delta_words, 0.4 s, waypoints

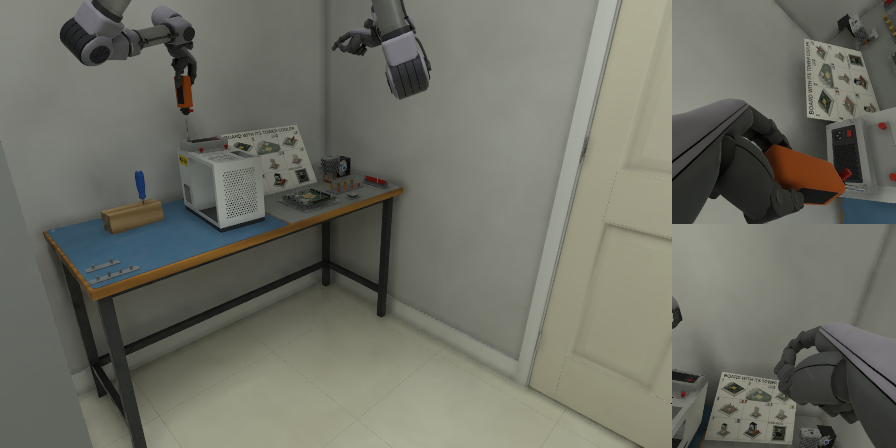R 24 22 1470, -57 79 21, -35 -47 81, 0, tips 33 78 95, 26 110 121, 5 40 64, -11 38 58, -27 36 55. L -537 108 1542, -27 96 7, -27 -1 -96, 35, tips 13 -20 124, 23 -70 126, 5 -70 125, -12 -43 55, -28 -40 51. Base. Camera 1353, 0 38 92, 100 -1 0

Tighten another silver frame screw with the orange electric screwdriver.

R right 0t500500500i500500500m500500500r500500500l500499501 L down 8 away 1 tipaway 1 close 15t507454480i498525491m500522491r500500500l500500500 B500500500
